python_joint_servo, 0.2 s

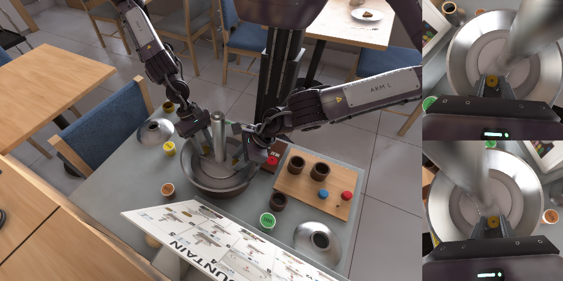R joints 69 43 -100 99 -39 -9 -114, 468 -48 871, 16 47 -87, 95 -32 1, 33. L joints 50 46 -78 103 -46 -22 -113, 468 67 870, 26 -43 -87, -85 -52 1, 33. Torso joints 810. Base. Camera 802 230 1455, -49 -37 -79, -52 85 -8
right.servo_j([1.203, 0.743, -1.750, 1.736, -0.675, -0.152, -1.998])
right.gripper.move(0.033)
left.servo_j([0.871, 0.807, -1.357, 1.792, -0.795, -0.376, -1.966])
left.gripper.move(0.033)
torso.move(0.810)
base.move(0.000, 0.000, 0.000)

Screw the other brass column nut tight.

right.servo_j([1.330, 0.613, -1.856, 1.524, -0.789, 0.215, -2.421])
right.gripper.move(0.014)
left.servo_j([0.768, 0.764, -1.318, 1.886, -0.735, -0.772, -1.537])
left.gripper.move(0.014)
